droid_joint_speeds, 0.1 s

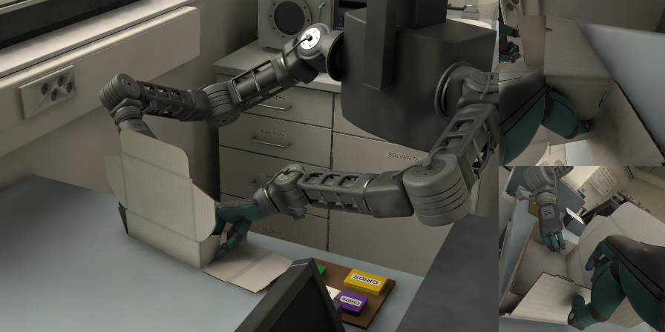R joints 38 43 -18 89 97 -85 -63, 566 -251 121, 15 28 -95, 10 95 30, 29, tips 16 17 107, 16 78 107, 6 44 74, -10 40 66. L joints 80 26 -108 111 7 -54 31, 535 -44 17, 74 16 -66, -25 97 -5, 0, tips 14 -36 125, 20 -49 123, 4 -51 124, -13 -51 121. Torso joints 272. Base. Camera 1294 1048 859, -55 -71 -43, -79 62 -1

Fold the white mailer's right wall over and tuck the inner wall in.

[0.09, 0.29, 0.10, -0.21, 0.06, -0.17, 0.01, 0.60, 0.002, -0.071, 0.100, 0.000, 0.080, 0.120, 0.000, 0.000, 0.000, 0.000, 0.000, 0.000, 0.00, 0.01, 0.00, 0.01, -0.01, 0.00, 0.00, 1.00, 0.000, 0.000, 0.000, 0.000, 0.000, 0.000, 0.000, 0.000, 0.000, 0.000, 0.000, 0.000, 0.002, 0.000, 0.000, 0.00]
